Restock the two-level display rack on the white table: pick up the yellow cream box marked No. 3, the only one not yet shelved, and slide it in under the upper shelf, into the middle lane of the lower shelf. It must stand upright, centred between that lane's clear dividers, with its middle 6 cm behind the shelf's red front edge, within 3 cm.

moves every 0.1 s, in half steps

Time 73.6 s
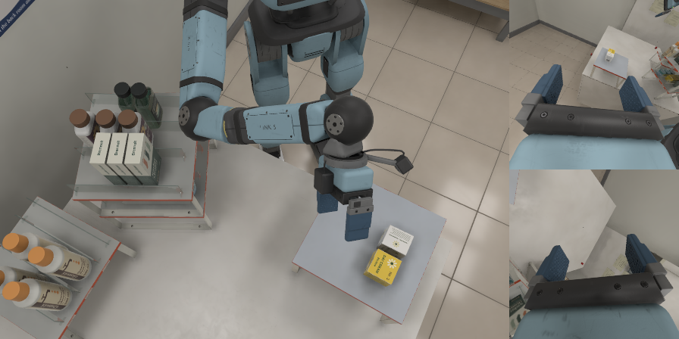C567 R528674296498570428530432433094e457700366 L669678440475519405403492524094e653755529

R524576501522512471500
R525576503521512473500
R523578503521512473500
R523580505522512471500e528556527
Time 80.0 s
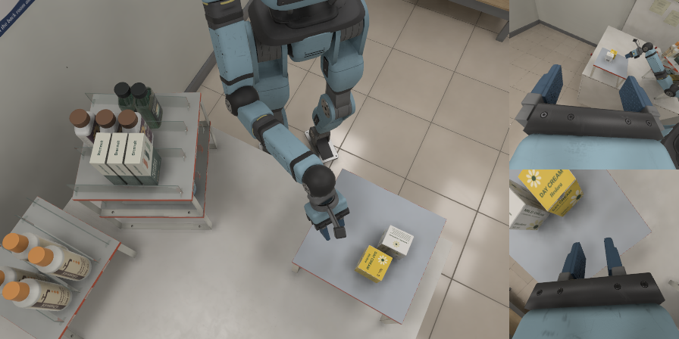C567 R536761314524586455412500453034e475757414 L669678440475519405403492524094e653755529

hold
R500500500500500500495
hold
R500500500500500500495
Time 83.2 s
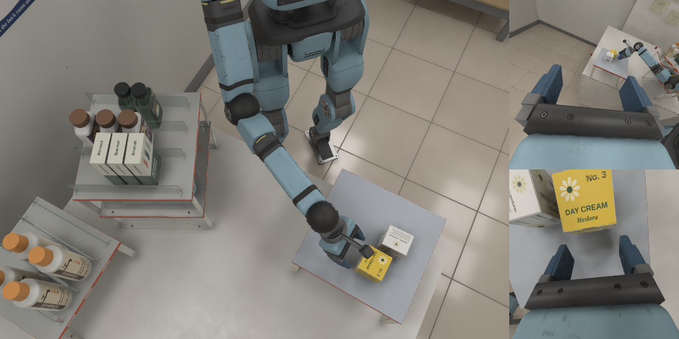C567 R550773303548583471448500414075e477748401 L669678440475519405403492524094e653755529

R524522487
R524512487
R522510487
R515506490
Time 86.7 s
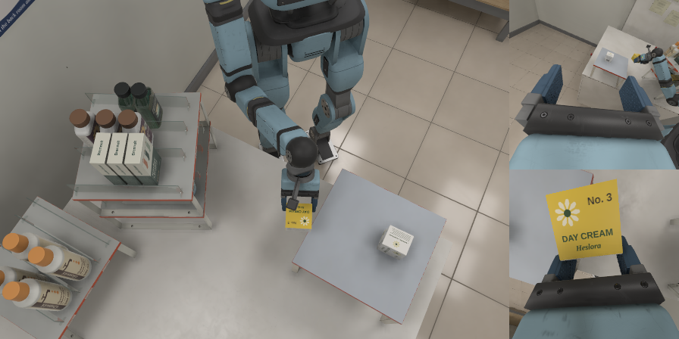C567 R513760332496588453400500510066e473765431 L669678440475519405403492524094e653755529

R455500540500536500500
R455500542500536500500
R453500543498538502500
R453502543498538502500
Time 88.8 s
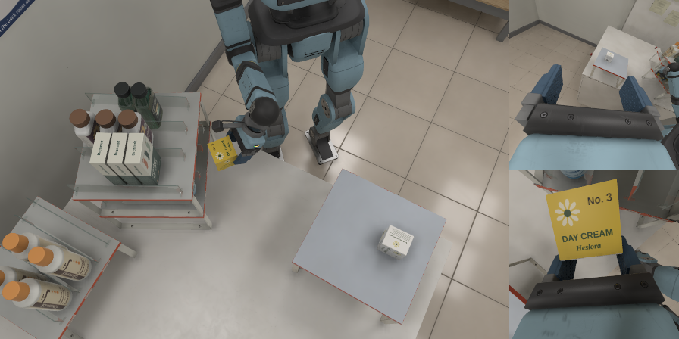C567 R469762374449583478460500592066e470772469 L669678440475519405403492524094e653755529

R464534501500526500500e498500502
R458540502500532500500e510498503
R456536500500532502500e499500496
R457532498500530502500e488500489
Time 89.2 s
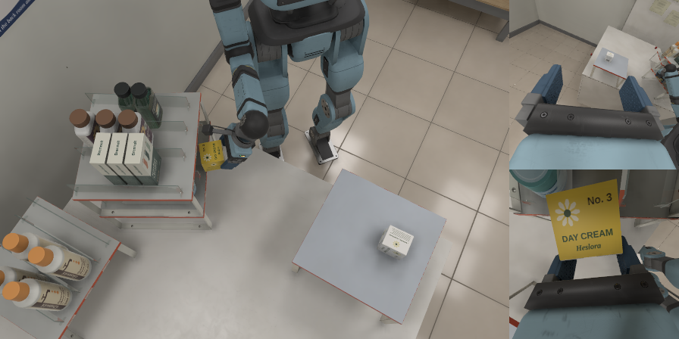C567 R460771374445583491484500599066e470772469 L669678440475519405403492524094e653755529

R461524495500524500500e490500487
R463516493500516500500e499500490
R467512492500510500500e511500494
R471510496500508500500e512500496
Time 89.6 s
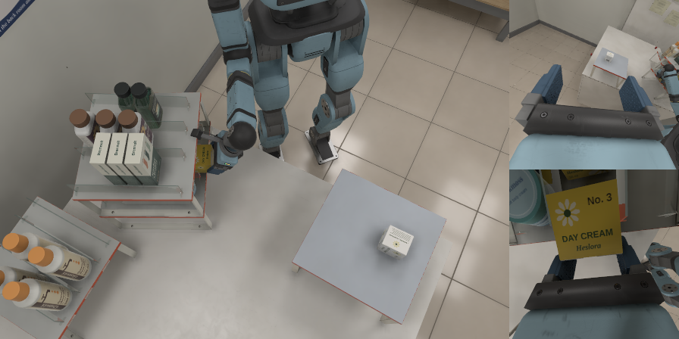C567 R451776373444583499499500600066e470772467 L669678440475519405403493524094e653755529

R480508499
R488508498498502502514
R494504499500500502509
R498504500500500500500
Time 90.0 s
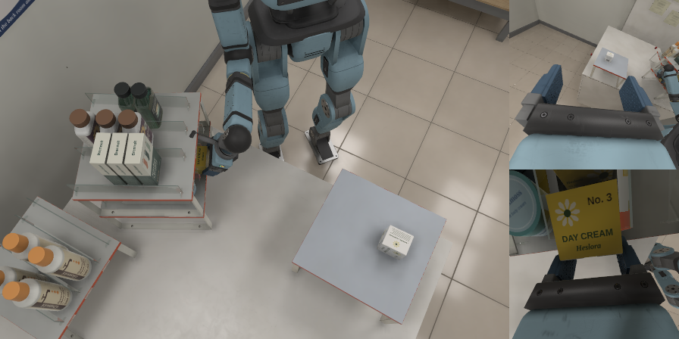C567 R448777373444583501501500600072e470772467 L669678440475519405403492524094e653755529

hold
hold
hold
hold
hold
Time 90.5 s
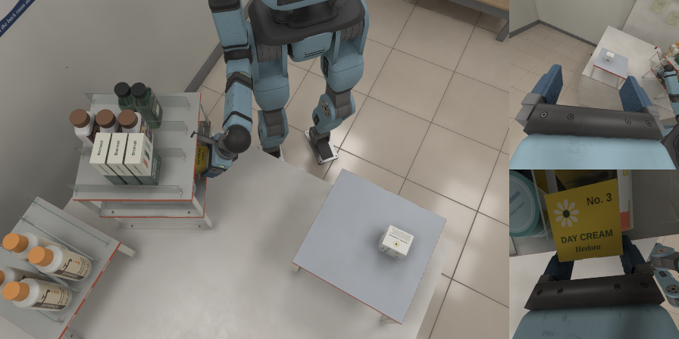C567 R448777373444583500501500600075e470772467 L669678440475519405403492524094e653755529

R510498501e494500499
R522498501e492500497
R526498500e499500496
R528498498
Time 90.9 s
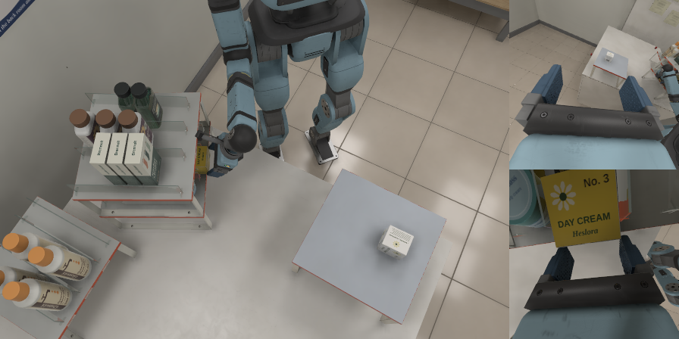C567 R453777373444583500501500600075e469772467 L669678440475519405403492524094e653755529

R518498500
hold
hold
R498500500500500500460
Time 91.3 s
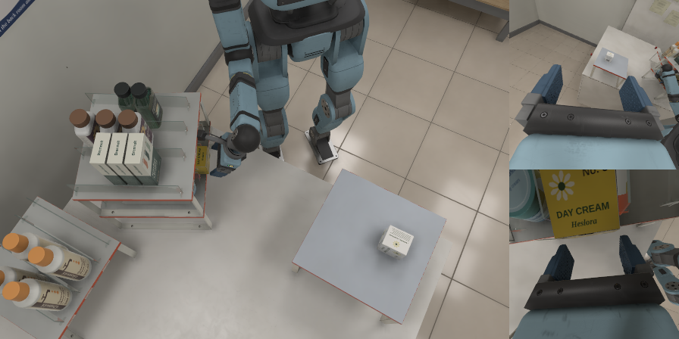C567 R454777373444583500501500600075e471772467 L669678440475519405403492524094e653755529

R500500500500500500460
R500500500500500500460
R500500500500500500473
hold
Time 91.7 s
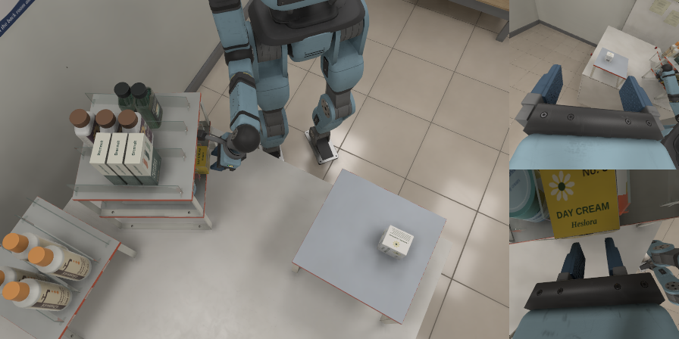C567 R454777373444583500501500600035e471772467 L669678440475519405403492524094e653755529

hold
hold
R492500499
R484500500
R478500499
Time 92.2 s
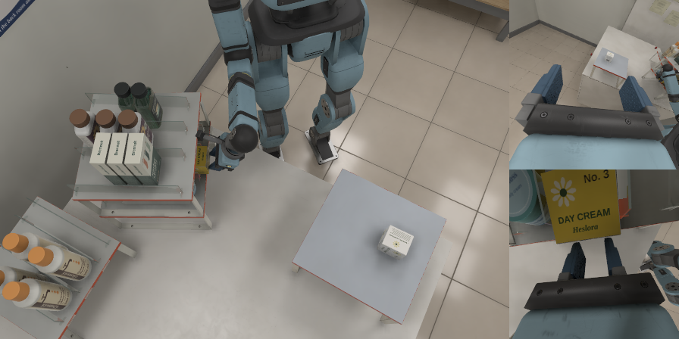C567 R452777373444583500501500600034e470772467 L669678440475519405403492524094e653755529

R472500500e502500502
R472502500e504500503
R476500501
R480500501
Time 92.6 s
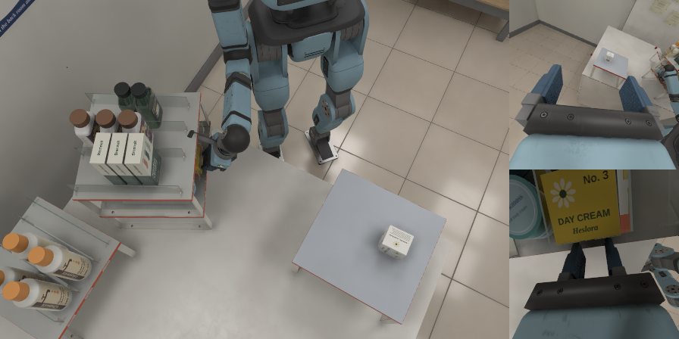C567 R447777373444583500501500600034e469772467 L669678440475519405403492524094e653755529

R486500500
R492500499
hold
hold
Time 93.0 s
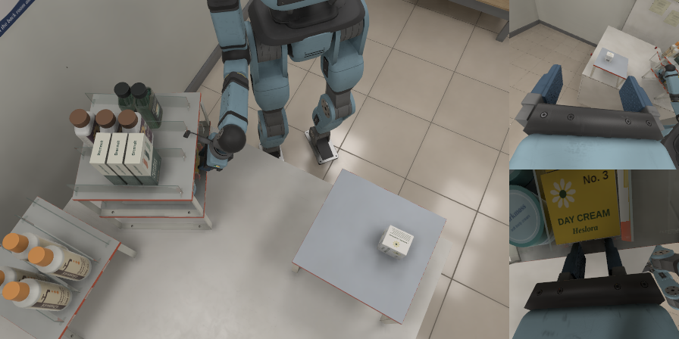C567 R445777373444583500501500600034e468772467 L669678440475519405403492524094e653755529

R520496499500496500500
R544492500500492500540
R563482500500482500540
R570474497500474500540e506500503
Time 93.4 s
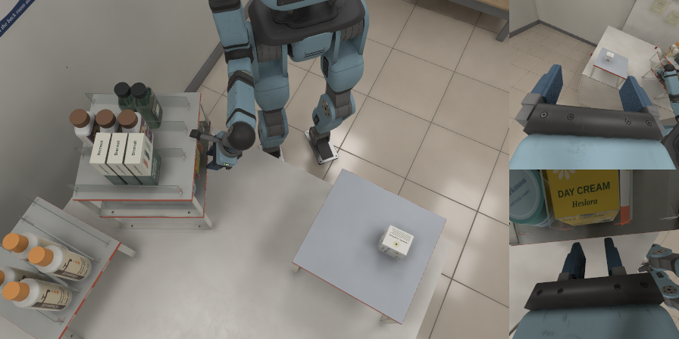C567 R453775373444583496493500600035e471772468 L669678440475519405403492524094e653755529

R566470495500468500540e496500503
R556470496500466500537e494500501
R544474498500472500500e494500501
R532480498500478500500
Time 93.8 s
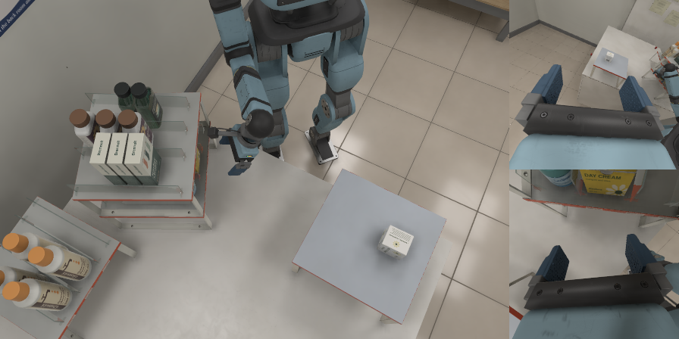C567 R465769372446583484472500596094e470772468 L669678440475519405403492524094e653755529

R518490498
R506498499
hold
hold
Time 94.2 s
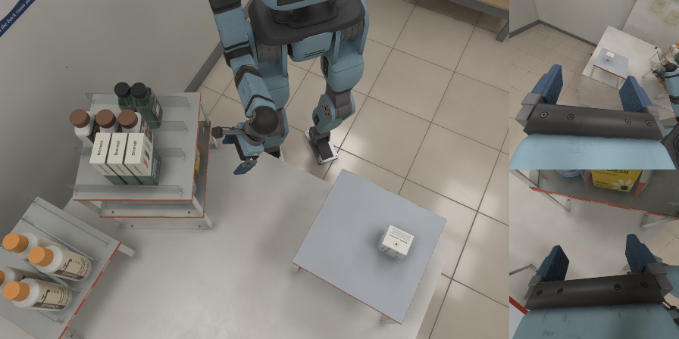C567 R468767372447583481466500594094e470772468 L669678440475519405403492524094e653755529

R500500500500498500500
hold
hold
hold
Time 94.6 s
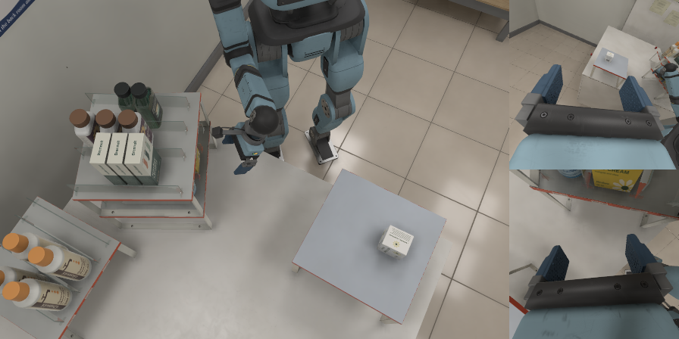C567 R468767372447583480465500594094e470772468 L669678440475519405403492524094e653755529

hold
hold
hold
hold
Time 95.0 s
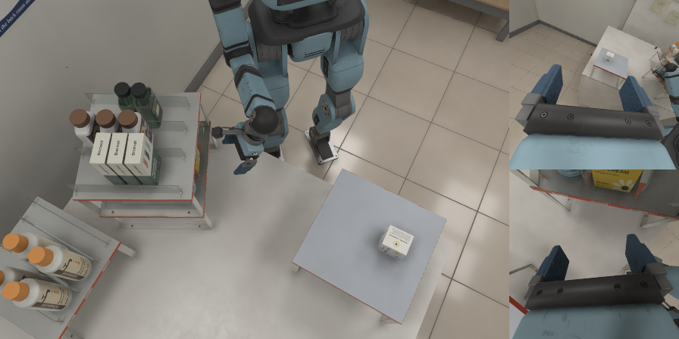C567 R468767372447583480465500594094e470772468 L669678440475519405403492524094e653755529

hold
hold
hold
hold
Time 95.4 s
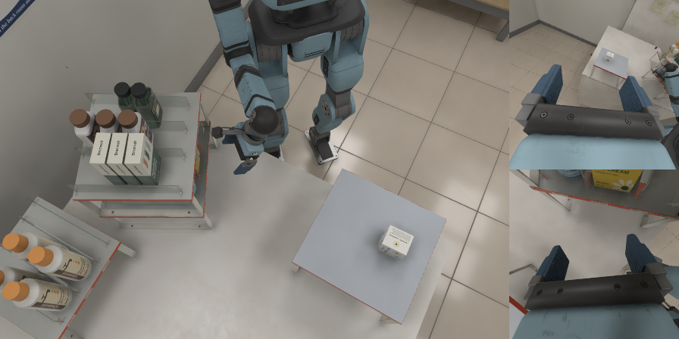C567 R468767372447583480465500594094e470772468 L669678440475519405403492524094e653755529

done
